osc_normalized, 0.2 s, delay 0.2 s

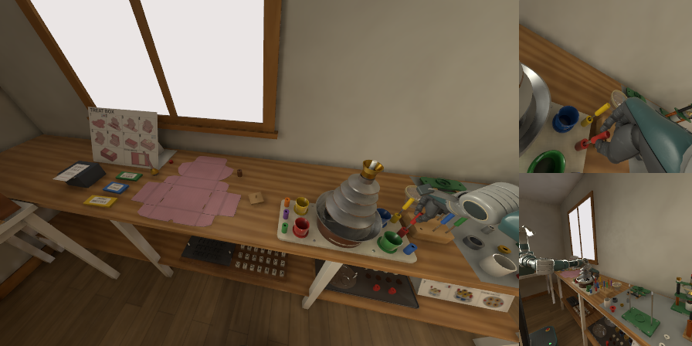R 579 -410 136, 3 0 -100, 97 -23 3, 6, tips 15 30 124, 16 58 126, 7 44 66, -10 42 59, -22 40 54. Base. Camera 135 14 610, 73 18 -66, 23 -97 0

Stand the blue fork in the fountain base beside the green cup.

[0.000, 0.000, 0.000, 0.000, 0.000, 0.000, 0.58, 0.000, -0.005, 0.000, 0.000, 0.021, -0.003, 0.000, -0.007, 0.017, 0.000, -0.004, 0.023, -0.001, 0.000, 0.006, 0.000, 0.000, 0.000]
